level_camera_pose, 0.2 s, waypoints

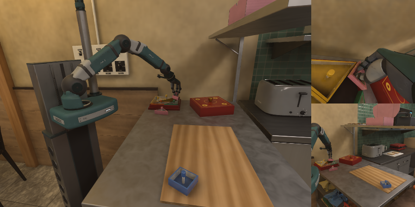R 146 344 1240, 3 100 1, 79 -3 62, 6, tips 16 34 124, 22 55 125, 4 56 126. Base. Camera 431, -1 32 95, 100 4 0
R537586560503600501579497562006t500500500i500500500m500500500 B500500500

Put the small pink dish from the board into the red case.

R537589560503600502579497562000t501511497i499494498m500495498
